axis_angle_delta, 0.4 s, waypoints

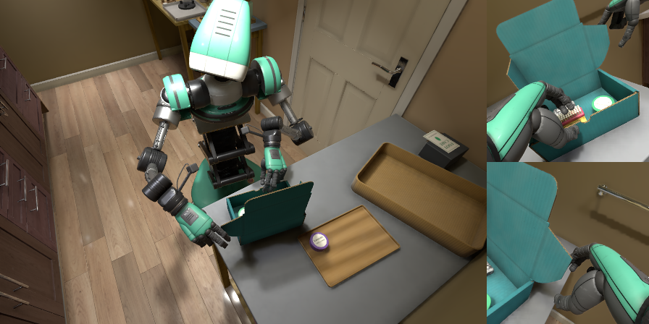R 727 -208 985, 19 39 -90, 89 32 33, 50, tips 15 14 124, 24 79 126, 6 80 125, -10 40 66, -22 39 60. L 579 0 932, 28 -33 -90, -95 6 -32, 27, tips 15 -26 124, 23 -68 125, 6 -68 125, -10 -40 66, -21 -39 60. Base. Camera 1066 -240 1693, -62 21 -76, 34 94 -2

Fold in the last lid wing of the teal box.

right position: 0.0 0.1 -0.2; rotation: -0.20 0.07 -0.98 0.1; gripper: 5.0; thumb: 0.0 0.0 0.0; index: 0.0 0.0 0.0; middle: 0.0 0.0 0.0; ring: 0.0 0.0 0.0; little: 0.0 0.0 -0.1
left position: -0.1 0.0 0.1; gripper: 2.7; thumb: 0.0 0.0 0.0; index: 0.0 0.0 0.0; middle: 0.0 0.0 0.0; ring: -0.1 0.0 0.0; little: 0.0 0.0 0.0
base: 0.0 0.0 0.0
